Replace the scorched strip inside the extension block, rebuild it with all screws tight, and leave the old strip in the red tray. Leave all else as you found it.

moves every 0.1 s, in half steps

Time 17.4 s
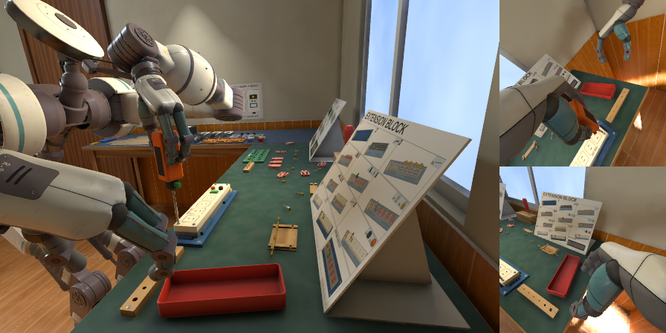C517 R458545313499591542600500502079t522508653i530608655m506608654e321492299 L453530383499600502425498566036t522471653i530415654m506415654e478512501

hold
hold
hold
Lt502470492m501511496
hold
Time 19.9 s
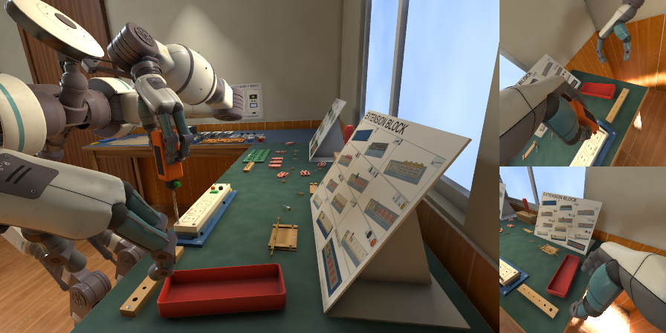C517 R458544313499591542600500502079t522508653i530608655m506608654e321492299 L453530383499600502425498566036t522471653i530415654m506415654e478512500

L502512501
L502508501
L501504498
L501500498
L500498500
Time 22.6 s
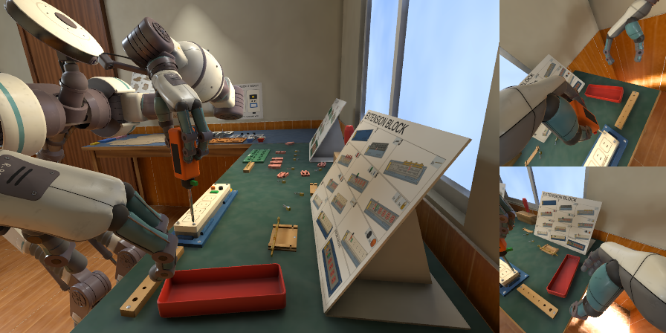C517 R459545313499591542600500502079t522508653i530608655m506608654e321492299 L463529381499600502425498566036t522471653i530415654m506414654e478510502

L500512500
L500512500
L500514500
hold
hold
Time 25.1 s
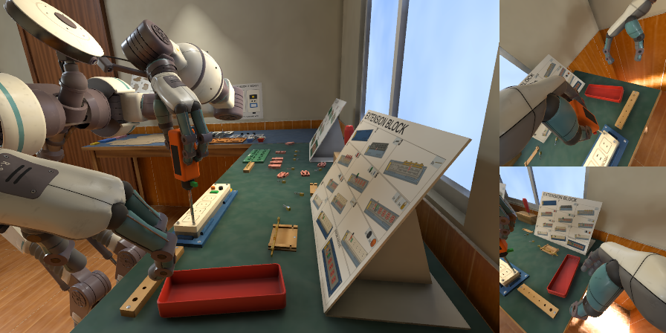C517 R458544313499591542600500502079t522508653i530608655m506608654e321492299 L463529381499600502425498566036t522471653i530415654m506414654e478511502

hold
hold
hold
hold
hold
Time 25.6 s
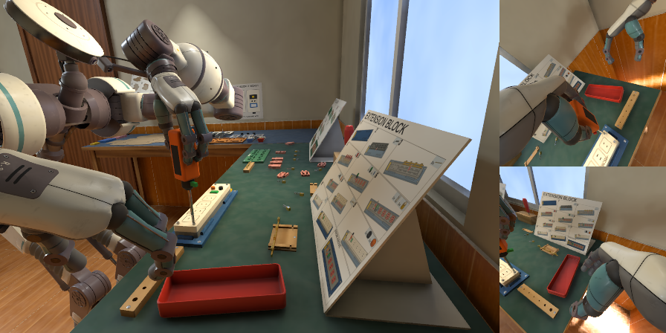C517 R458544313499591542600500502079t522508653i530608655m506608654e321492299 L463529381499600502425498566036t522471653i530415654m506414654e478511502

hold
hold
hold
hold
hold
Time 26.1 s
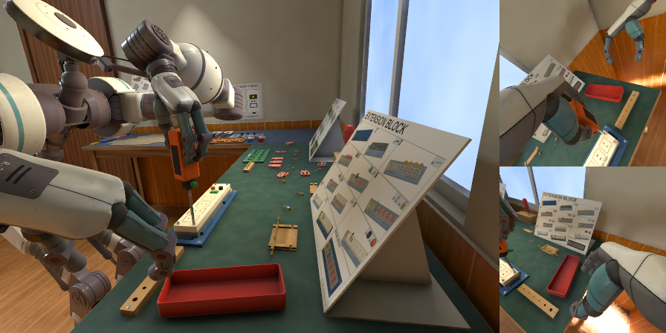C517 R458544313499591542600500502079t522508653i530608655m506608654e321492299 L463529381499600502425498566036t522471653i530415654m506414654e478511502

L502518501
L502514501
L503510499
L503504499
L500500500
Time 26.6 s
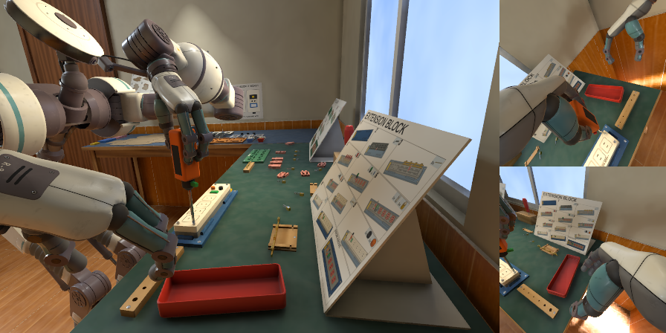C517 R458545313499591542600500502079t522508653i530608655m506608654e321492299 L463529381499600502425498566036t522471653i530415654m506414654e478511502

L500500500
hold
hold
hold
L500490500
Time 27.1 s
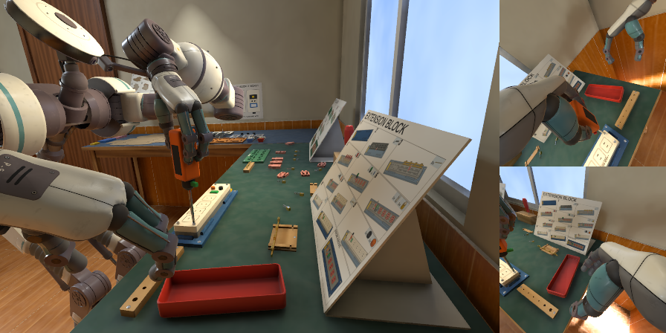C517 R459545313499591542600500502079t522508653i530608655m506608654e321492299 L463529381499600503425498566036t522471653i530415654m506414654e478511502

L501482503
L501480507
L503484512
L506490527e504496526
L509496543e506500546
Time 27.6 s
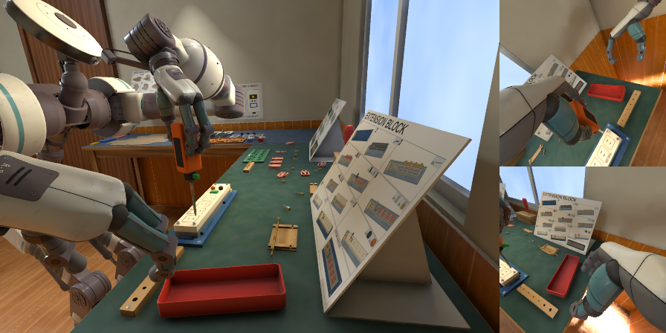C517 R458545313499591542600500502079t522508653i530608655m506608654e321492299 L464526385499600502425498566036t522471653i530415654m506414654e479509504

L517498571e507506573
L521498595e504510594
L523498606e501512610
L524496609e495512609
L524498607e490512611
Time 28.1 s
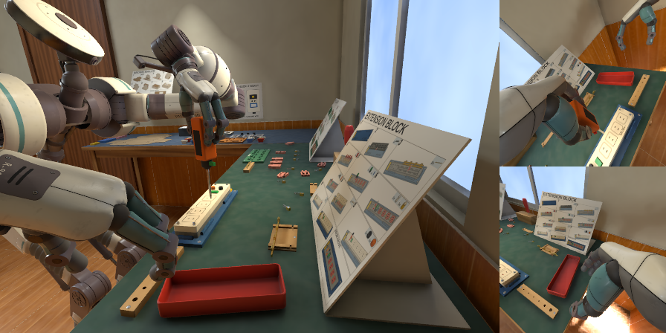C517 R459545313499591542600500502079t522508653i530608655m506608654e321492299 L470526411500600502425499566036t522471653i530415654m506414654e479512529

R500500500 L524498607e483510611
L524498607e477508615
L523498606e472508612
L520498597e470506603
L518498582e470504587
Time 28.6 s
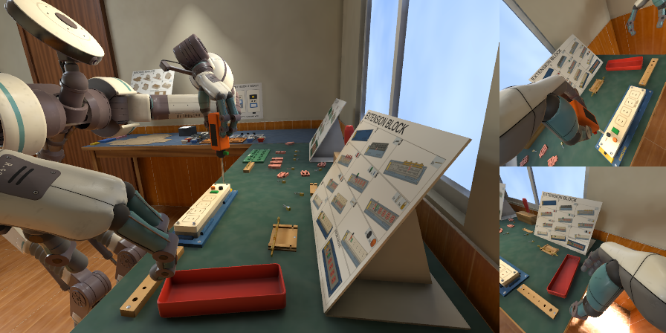C517 R459545313499591542600500502079t522508653i530608655m506608654e321492299 L475526439500600502425499566036t522471653i530415654m506414654e472515559

L513500554
L507502529
L503508512
L503510508
hold
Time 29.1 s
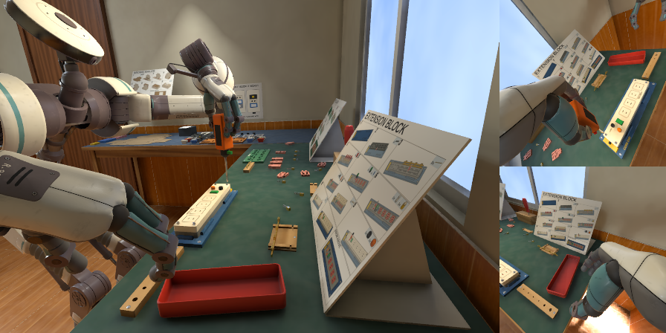C517 R459545313499591542600500502079t522508653i530608655m506608654e321492299 L477528445499600502425498566036t522471653i530415654m506414654e468516568

L499500502
hold
hold
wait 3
L498502499499502502500
L498508499
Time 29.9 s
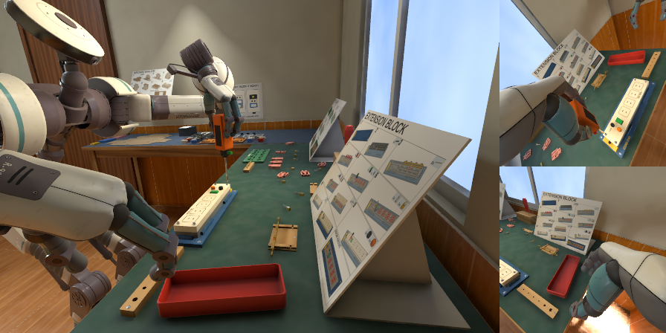C517 R459545313499591542600500502079t522508653i530608655m506608654e321492299 L477528445499600502426498567036t522471653i530415654m506414654e468516568

L498512499
L500512500
L500512500
L500514500
L500514500
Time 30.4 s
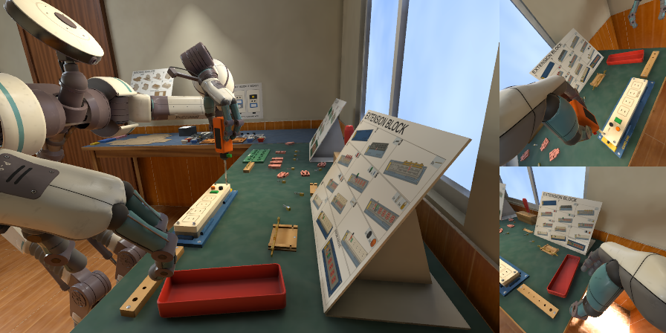C517 R458544313499591542600500502079t522508653i530608655m506608654e321491299 L477530445499600502426498567036t522471653i530415654m506414654e468518569

hold
hold
hold
hold
hold
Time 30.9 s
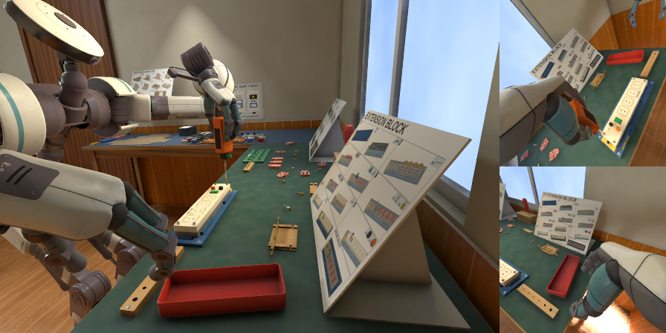C517 R458545313499591542600500502079t522508653i530608655m506608654e321492299 L477530445499600502426498567036t522471653i530415654m506414654e468518569

hold
hold
hold
hold
hold
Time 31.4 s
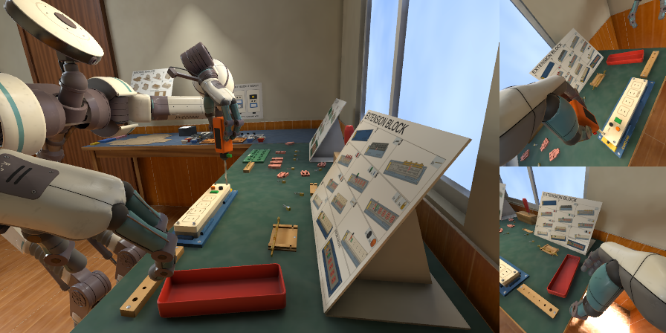C517 R458545313499591542600500502079t522508653i530608655m506608654e321492299 L477530445499600502426498567036t522471653i530415654m506414654e468518569

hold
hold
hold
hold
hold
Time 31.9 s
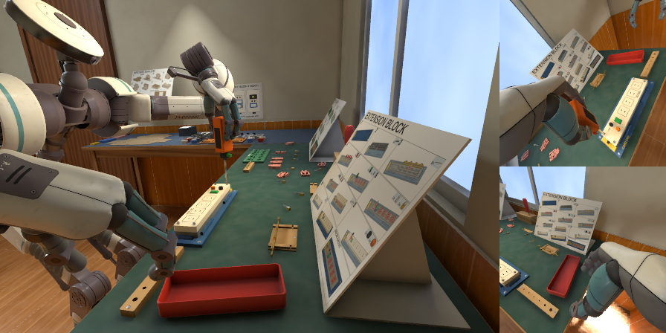C517 R458545313499591542600500502079t522508653i530608655m506608654e321492299 L477530445499600502426498567036t522471653i530415654m506414654e468518569

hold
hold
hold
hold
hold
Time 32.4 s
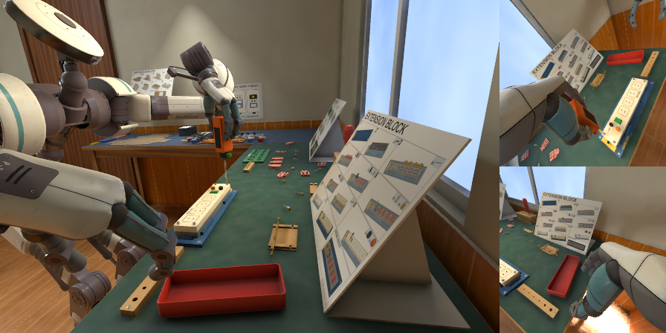C517 R458544313499591542600500502079t522508653i530608655m506608654e321492299 L477530445499600502426498567036t522471653i530415654m506414654e468518568

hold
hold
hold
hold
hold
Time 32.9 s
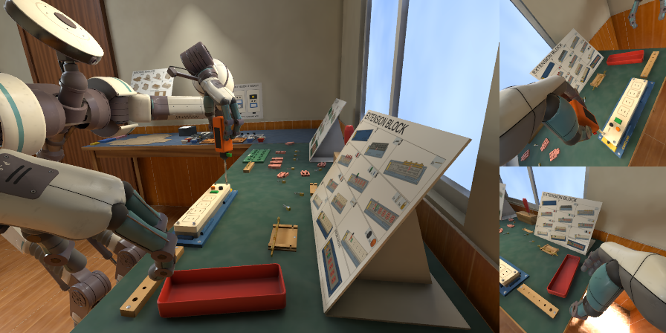C517 R458544313499591542600500502079t522508653i530608655m506608654e321492299 L477530445499600502426498567036t522471653i530415654m506414654e468518568

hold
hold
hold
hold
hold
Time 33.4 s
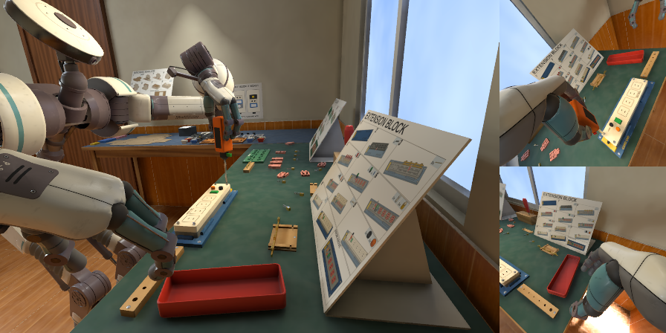C517 R458544313499591542600500502079t522508653i530608655m506608654e321492299 L477530445499600502426498567036t522471653i530415654m506414654e468518568

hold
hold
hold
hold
L502510501
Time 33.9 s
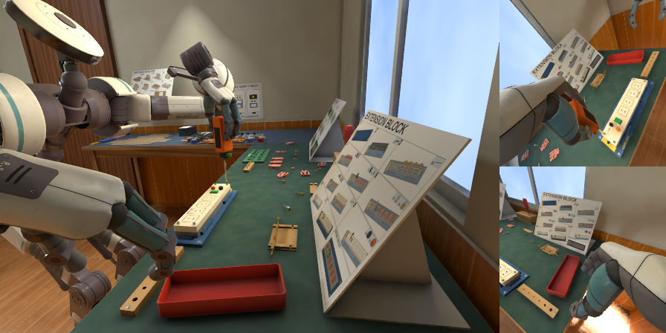C517 R458544313499591542600500502079t522508653i530608655m506608654e321492299 L477530445499600502426498567036t522471653i530415654m506414654e468518568

L502502501
hold
L500502500
hold
hold
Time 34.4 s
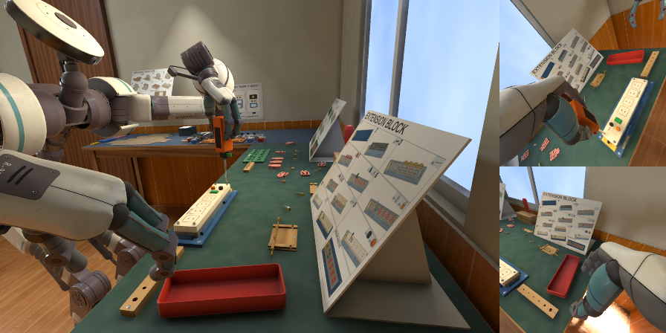C517 R458545313499591542600500502079t522508653i530608655m506608654e321492299 L477529445498600502426497567036t522471653i530415654m506414654e468518568

hold
hold
hold
L500496500
L500488500
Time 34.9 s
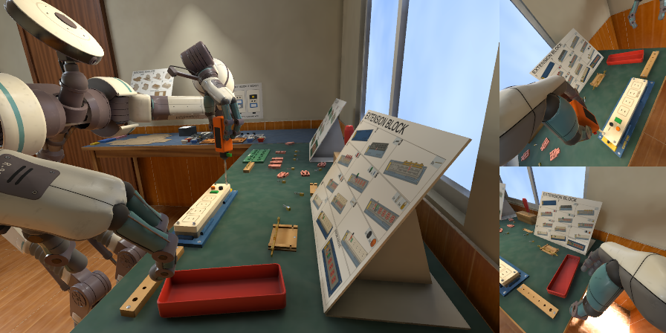C517 R459545313499591542600500502079t522508653i530608655m506608654e321492299 L477529445498600502426497567036t522471653i530415654m506414654e468518568

L500488500
L498492499
hold
L493496501
L478496505
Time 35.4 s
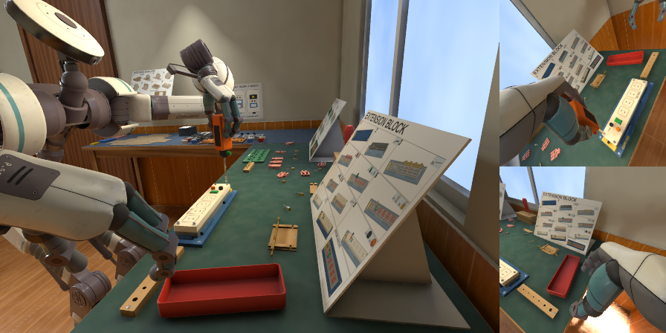C517 R459545313499591542600500502079t522508653i530608655m506608654e321492299 L476528445498600502426497567036t522471653i530415654m506414654e468517568

L463496510
L458496510e498492510
L461498509e498490504
L476498505e500494500
Le500498500
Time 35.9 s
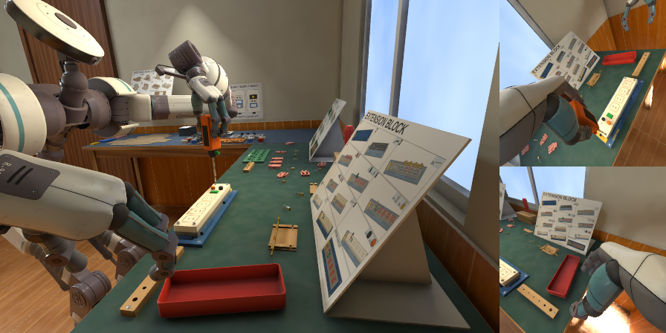C517 R458545313499591542600500502079t522508653i530608655m506608654e321492299 L467528447499600502426498567036t522471653i530415654m506414654e468516569

hold
hold
hold
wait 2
L499504502
L499508502501498503500
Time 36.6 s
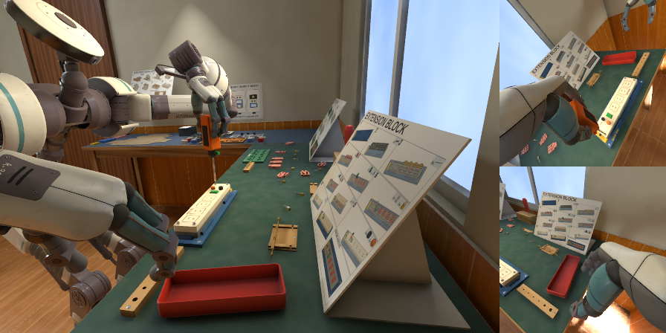C517 R459545313499591542600500502079t522508653i530608655m506608654e321491299 L467528447499600502426497567036t522471653i530415654m506414654e467516570

L500512500
L500512500500500500500
L498512499
L497512501
hold
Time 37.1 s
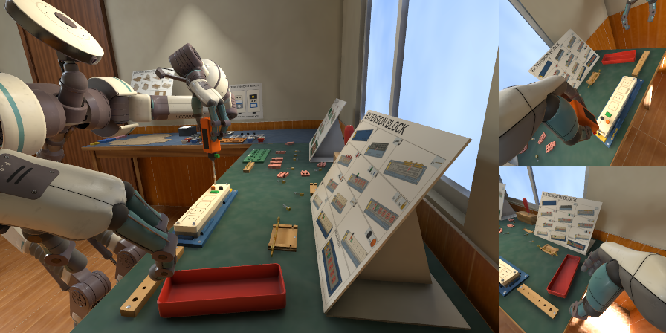C517 R458544313499591542600500502079t522508653i530608655m506608654e321491299 L467530447498600502425497566036t521471653i530415654m506414654e467517570

L502512501
hold
hold
hold
hold
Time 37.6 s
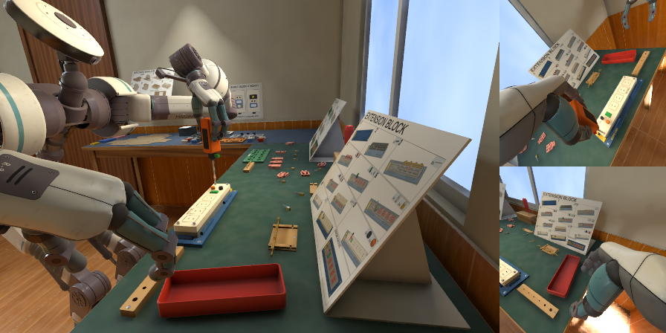C517 R458545313499591542600500502079t522508653i530608655m506608654e321491299 L467530447498600502425497567036t522471653i530415654m506414654e467517570

hold
hold
hold
hold
hold
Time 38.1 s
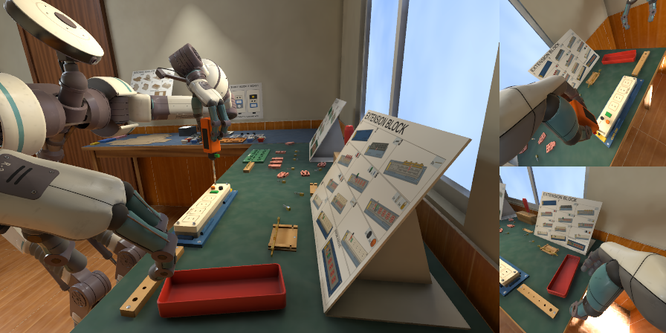C517 R458545313499591542600500502079t522508653i530608655m506608654e321491299 L467530447498600502425497567036t522471653i530415654m506414654e467517570

hold
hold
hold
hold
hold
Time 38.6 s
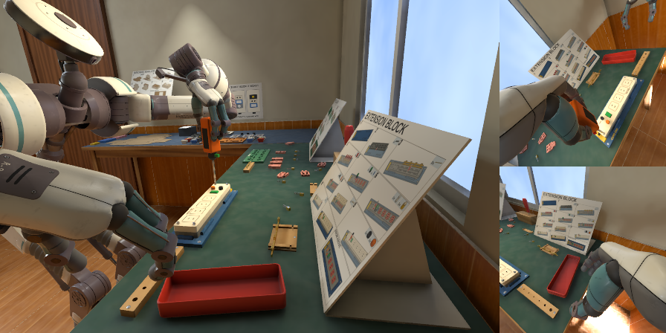C517 R458545313499591542600500502079t522508653i530608655m506608654e321491299 L467530447498600502425497567036t522471653i530415654m506414654e467517570

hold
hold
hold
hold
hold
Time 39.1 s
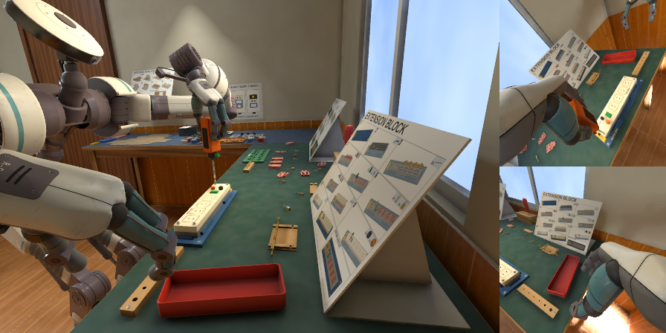C517 R458545313499591542600500502079t522508653i530608655m506608654e321491299 L467530447498600502425497567036t522471653i530415654m506414654e467517570

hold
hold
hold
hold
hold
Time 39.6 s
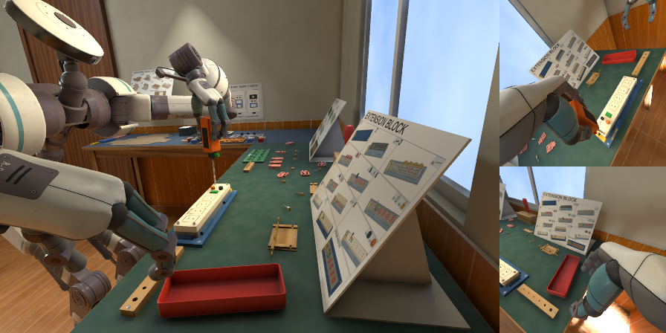C517 R458545313499591542600500502079t522508653i530608655m506608654e321491299 L467530447498600502425497567036t522471653i530415654m506414654e467517570

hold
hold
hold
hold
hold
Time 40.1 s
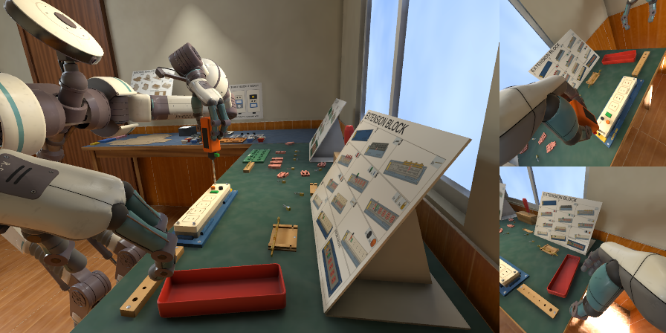C517 R458545313499591542600500502079t522508653i530608655m506608654e321491299 L467530447498600502425497567036t522471653i530415654m506414654e467517570

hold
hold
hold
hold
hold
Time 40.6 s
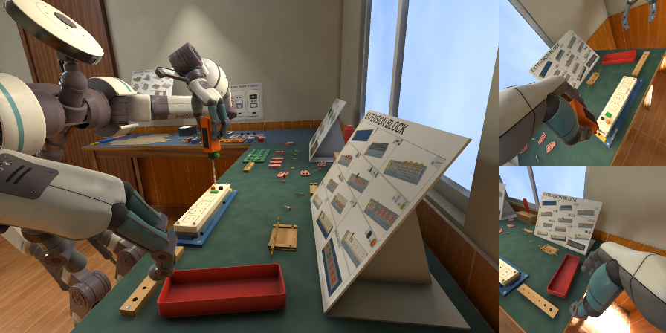C517 R458544313499591542600500502079t522508653i530608655m506608654e321491299 L467530447498600502425497566036t522471653i530415654m506414654e467517570

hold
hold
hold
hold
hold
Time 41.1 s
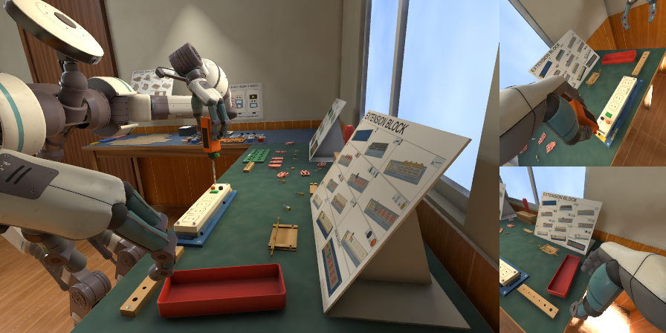C517 R458545313499591542600500502079t522508653i530608655m506608654e321491299 L467530447498600502425497567036t522471653i530415654m506414654e467517570

L500508500
L500502500
L502500501
hold
hold
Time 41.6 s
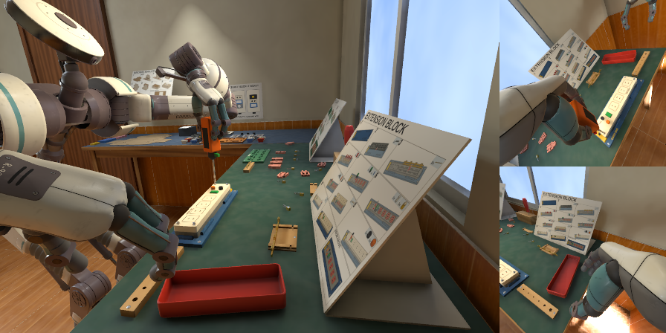C517 R459545313499591542600500502079t522508653i530608655m506608654e321491299 L467530447498600502425497567036t522471653i530415654m506414654e467517570

hold
R502504521498500499500 L500488500
R504506545496502500500 L500476500
R505510577491504500500 L501470503
R504512598488506501500 L504472506500502500500
